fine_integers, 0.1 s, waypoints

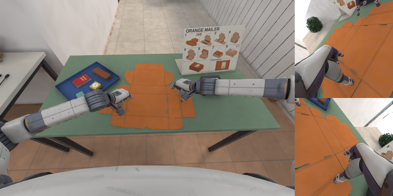R 554 -176 841, 12 7 -99, 84 53 14, 56, tips 15 -3 126, 15 93 127, 6 44 74, -10 40 66, -21 39 59. L 482 119 841, 12 -7 -99, -84 53 -13, 57, tips 15 3 125, 15 -95 127, 6 -43 74, -10 -40 66, -21 -39 60. Base. Head 0 55. Camera 122 0 1403, 58 0 -81, 0 -100 0
55441,-17597,84146,14862,26829,1800,5625,1527,-279,12567,1533,9337,12715,637,4357,7388,-999,4035,6570,-2146,3928,5917,48222,11928,84069,-14827,26852,-1749,5717,1514,274,12536,1506,-9541,12673,560,-4346,7409,-986,-4002,6580,-2138,-3914,5957,0,0,0,32,9529

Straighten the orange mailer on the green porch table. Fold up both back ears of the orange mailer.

57442,-18090,83646,12279,28254,1975,5280,1481,293,12628,1532,9049,12713,635,4356,7377,-1007,4042,6567,-2133,3927,5807,52215,13941,83069,-12052,28375,-1965,5173,1517,-80,12432,1508,-9145,12583,609,-4393,7481,-976,-4028,6619,-2091,-3931,5986,2,-16,10,39,9527
